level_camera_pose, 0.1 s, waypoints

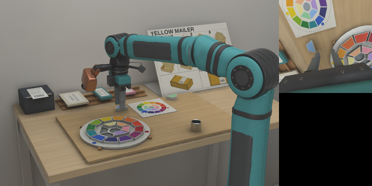R -74 602 1466, 0 100 0, 40 0 -92, 37. Camera 667, 0 36 93, 100 0 0
R482651616500600500540500408037

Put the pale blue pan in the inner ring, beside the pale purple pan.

R481653628500600500543500410037
